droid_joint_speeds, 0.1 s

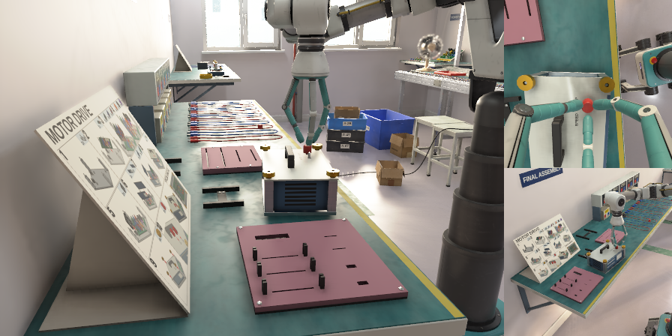R joints 68 36 -71 99 -107 98 105, 484 -82 122, 0 0 -100, -71 71 0, 17, tips 0 -15 200, 13 7 200, -13 7 200. Torso joints 421. Base. Camera 876 765 361, -27 -91 -32, -96 29 -1

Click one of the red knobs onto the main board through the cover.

[0.00, 0.00, 0.00, 0.00, 0.00, 0.00, 0.00, 0.96, 0.000, 0.013, 0.000, -0.012, -0.007, 0.000, 0.012, -0.007, 0.000, 0.000, 0.000, 0.000, 0.00]
